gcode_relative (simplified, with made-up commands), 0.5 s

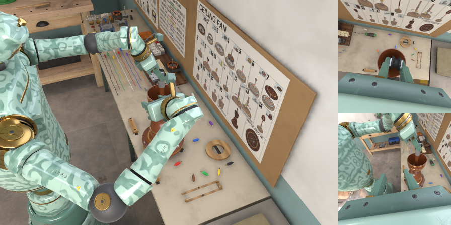R 456 -200 481, -15 86 -49, 99 17 0, 48. L 555 1 419, 50 -4 -86, -7 -100 1, 26. Base. Camera 251 -863 1103, 26 67 -70, 93 -37 -1

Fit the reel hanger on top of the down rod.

T2 G91 G1 X-0.1 Y0.1 Z-10.2 A0.0 B0.0 C0.0 S0.0
